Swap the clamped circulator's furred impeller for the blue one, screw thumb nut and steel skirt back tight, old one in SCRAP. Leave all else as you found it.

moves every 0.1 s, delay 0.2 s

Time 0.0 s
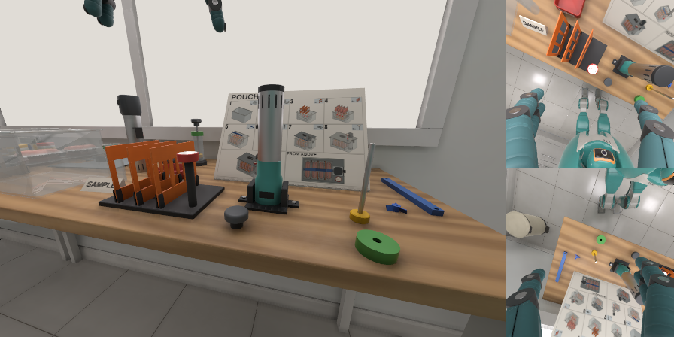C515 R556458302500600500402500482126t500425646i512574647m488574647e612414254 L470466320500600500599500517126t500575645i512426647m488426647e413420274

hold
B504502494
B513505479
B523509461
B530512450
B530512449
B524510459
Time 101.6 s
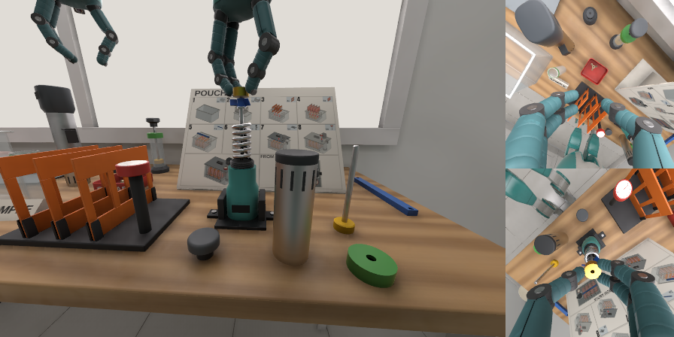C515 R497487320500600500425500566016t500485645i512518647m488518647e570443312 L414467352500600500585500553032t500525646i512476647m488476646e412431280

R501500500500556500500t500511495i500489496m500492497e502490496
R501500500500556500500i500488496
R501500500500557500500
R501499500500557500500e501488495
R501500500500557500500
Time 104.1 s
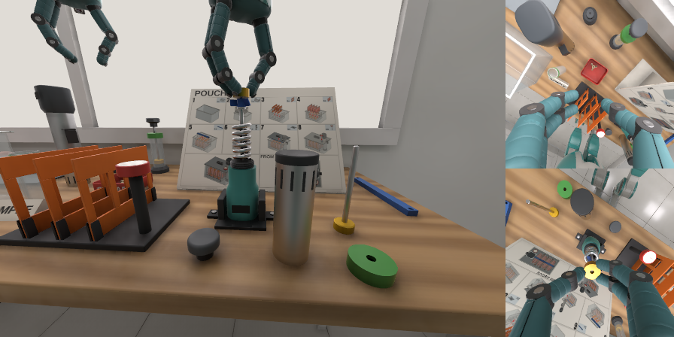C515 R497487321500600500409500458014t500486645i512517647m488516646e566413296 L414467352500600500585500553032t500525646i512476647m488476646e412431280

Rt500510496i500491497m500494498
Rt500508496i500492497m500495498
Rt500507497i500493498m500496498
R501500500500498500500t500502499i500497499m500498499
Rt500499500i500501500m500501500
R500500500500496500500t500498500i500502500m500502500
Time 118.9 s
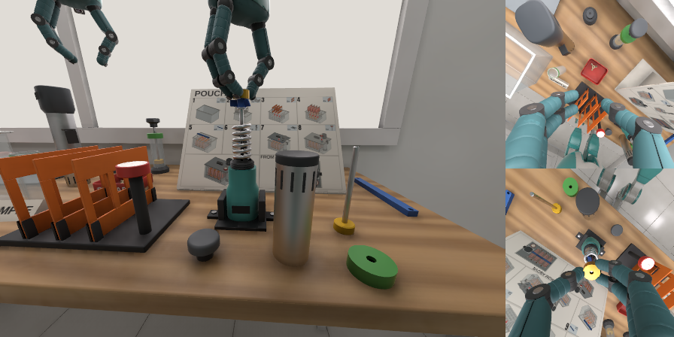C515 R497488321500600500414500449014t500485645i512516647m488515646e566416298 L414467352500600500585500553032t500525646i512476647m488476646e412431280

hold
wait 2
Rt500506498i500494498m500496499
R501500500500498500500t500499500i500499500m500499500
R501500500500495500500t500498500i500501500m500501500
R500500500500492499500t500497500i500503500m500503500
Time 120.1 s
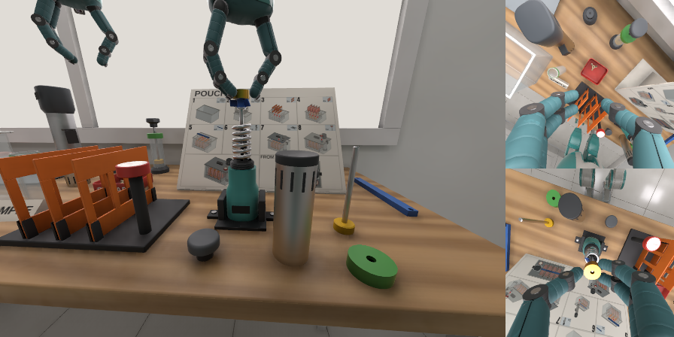C515 R497488321500600500406500466023t500481645i512521647m488520647e566415297 L414467352500600500585500553032t500525646i512476647m488476646e412431280

R499500500500444500500
R499500500500444500500
R499500500500444500500i500499500e502511507
R499500500500443499500
R499500499500443500500
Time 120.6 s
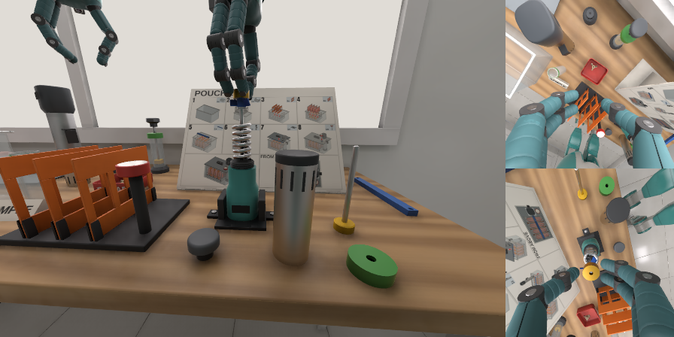C515 R497488321500600500476500403030t500476645i512524646m488523646e568421301 L414467352500600500585500553032t500525646i512476647m488476646e412431280

R499501499500444500500
R499500499500444500500e501510506
R500500499500443499500
R500500499500443499500
R500501498499444500500e500510505
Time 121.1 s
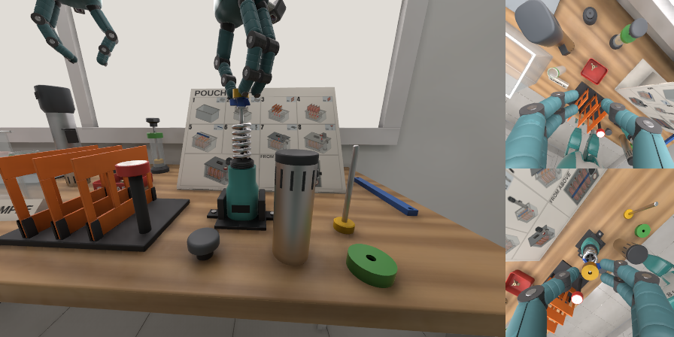C515 R496488321500600501572501431029t500476645i512523646m488523647e569427305 L414467352500600500585500553032t500525646i512476647m488476646e412431280

R500500499499444500500
R501500499500443500500
R501500499500443500500
R501500499500444500500e501509504
R501500500500444500500
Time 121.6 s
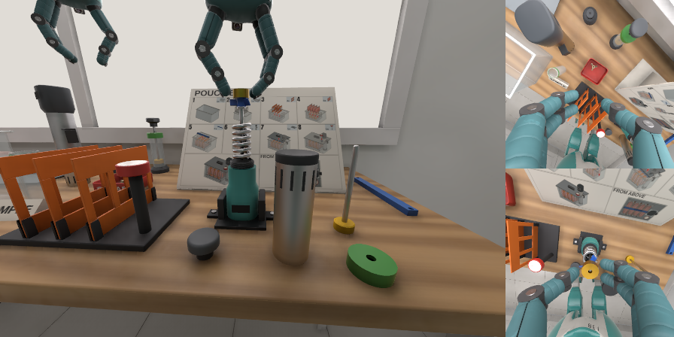C515 R496487320500600500596500528029t500476645i512523646m488523647e570433308 L414467352500600500585500553032t500525646i512476647m488476646e412431280

R501500500500443500500
R501501500500443500500e499510504
R501500500500443500500
R501500500500443499500
R500500501500443499500e499508503
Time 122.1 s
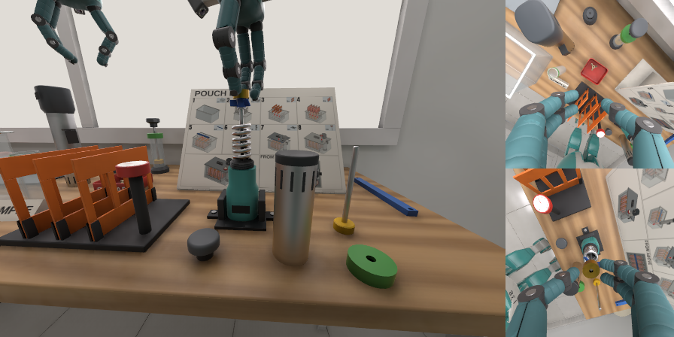C515 R497488320499600500524500597029t500476645i512523646m488523647e570439310 L414467352500600500585500553032t500525646i512476647m488476646e412431280

R500500501499444500500
R500500501499444500500
R501501501500447500500
R500500501500466500500
hold
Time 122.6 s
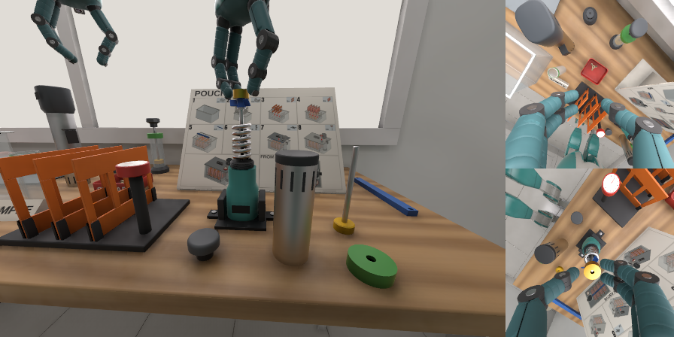C515 R497488320500600499428501569029t500476645i512523646m488523647e570444312 L414467352500600500585500553032t500525646i512476647m488476646e412431280

R500500500500498500500
hold
hold
R500499500501501500500t500503500i500497500m500496500
Rt500504500i500496500m500495500
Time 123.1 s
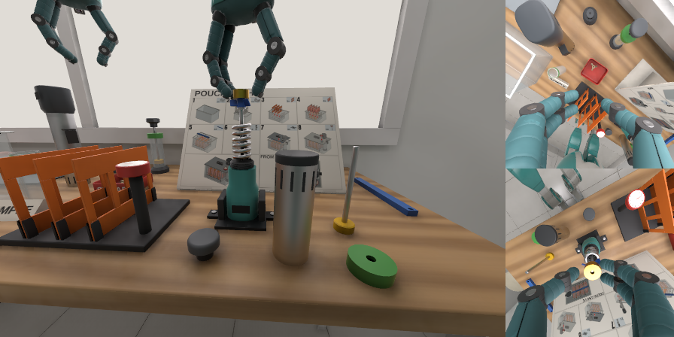C515 R497488321500600499410500544029t500476645i512523646m488523647e569446313 L414467352500600500585500553032t500525646i512476647m488476646e412431280

R500499500500502500500
R500500500500503500500t500504500i500496500m500495500
R500500500500504500500t500504500i500496500m500495500e500497499
R500500500500507500500t500504500i500501500m500499500e501494498
R501500499500514500500t500504500i500501500m500501500
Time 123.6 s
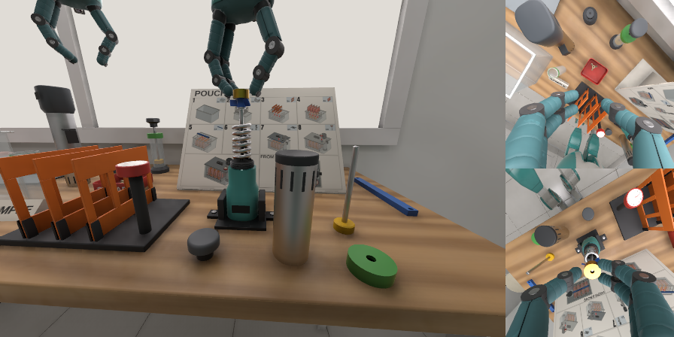C515 R497487321500600500412500547022t500480645i512519646m488519647e569445312 L414467352500600500585500553032t500525646i512476647m488476646e412431280

R501500499500522500500t500499500i500499500m500499499
R500501499500536500500t500508497i500491498m500491497
R499500500500548500500t500516492i500484495m500483494
R500500500500554500500t500523488i500480492m500479492
R500499499500556500500t500521490i500483493m500483493e501489496
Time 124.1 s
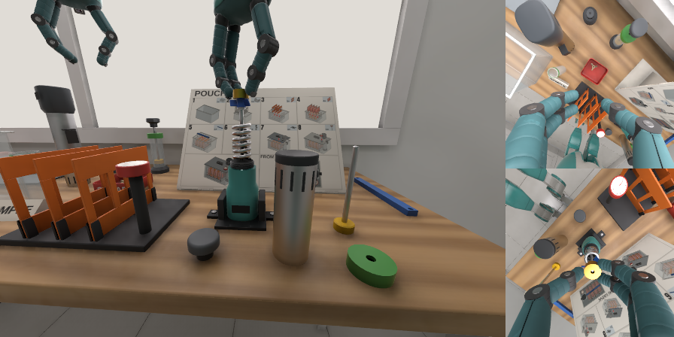C515 R497487320500600500434500575017t500484645i512518647m488517646e570443312 L414467352500600500585500553032t500525646i512476647m488476646e412431280

R500499499500556500500
R500499500500556500500t500522488i500482492m500482492
R501499500500556500500e501490496
R501499500501556500500
R501499500500555500500
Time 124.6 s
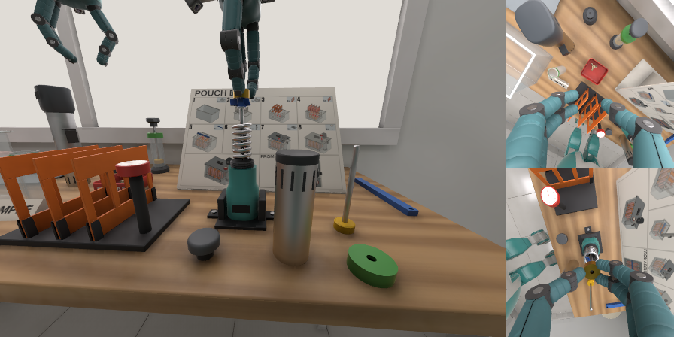C515 R497487320500600500529500596013t500486644i512516646m488514646e570438310 L414467352500600500585500553032t500525646i512476647m488476646e412431280

R501499500500555500500e500489495
R501499500500556500500
R501499500500556500500
R502499500500556500500e501488494
R502498500500553500500
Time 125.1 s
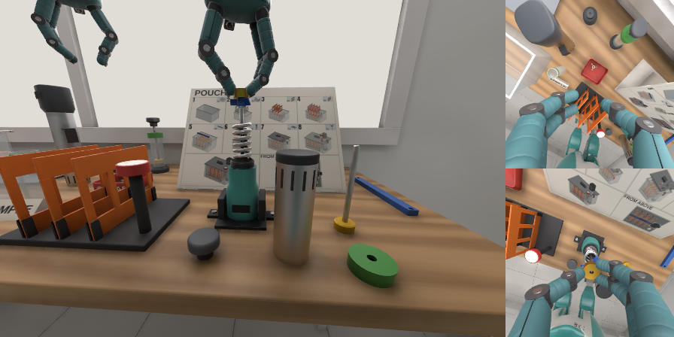C515 R496487320500600500597500525012t500485644i512516646m488514646e569433308 L414467352500600500585500553032t500525646i512476647m488476646e412431280

R502498500500541500500
R502499499500527500500
R501499499500520500500
R501498499500518500500
R501498499500518500500e499493496
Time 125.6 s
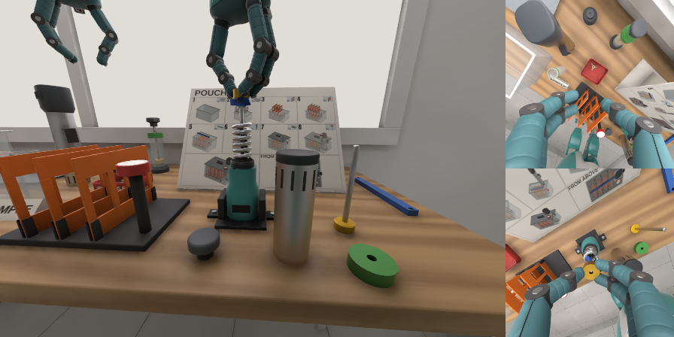C515 R496488321499600500585500447013t500485644i512515645m488514646e569429306 L414467352500600500585500553032t500525646i512476647m488476646e412431280

R502499499500521500500
R502498500500533500500
R502498500500547500500
R502498500500554500500e497486492
R502498500500553500500
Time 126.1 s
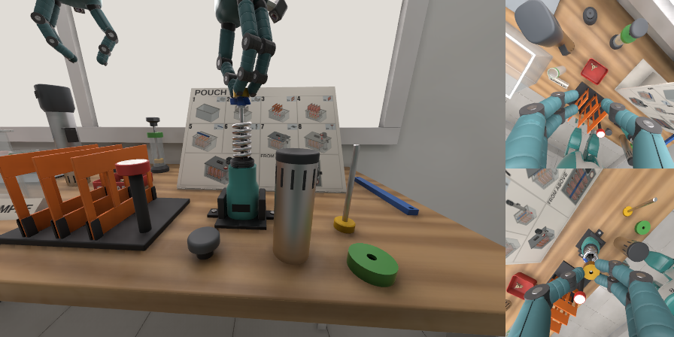C515 R496487321499600500554500416012t500485644i512515645m488514646e569426304 L414467352500600500585500553032t500525646i512476647m488476646e412431280

R502498500500543500500
R502498499500533500500
R501498499500527500500
R501498499500525500500
R501498499500525500500
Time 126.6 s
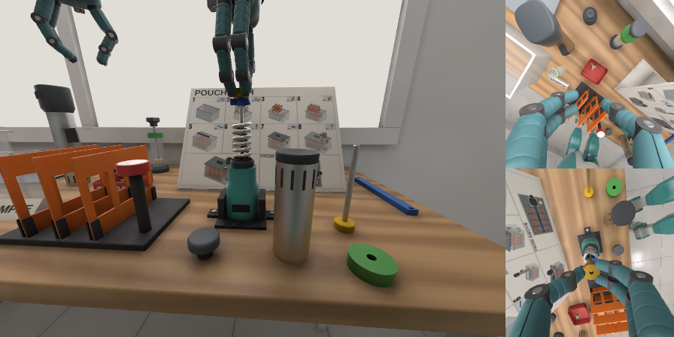C515 R496487321499600500474500404012t500485644i512515645m488514646e568420301 L414467352500600500585500553032t500525646i512476647m488476646e412431280

R501498499500525500500
R501498500500519500500
R501498500500512500500
R501498500500509500500e498494496
R501498499500509500500
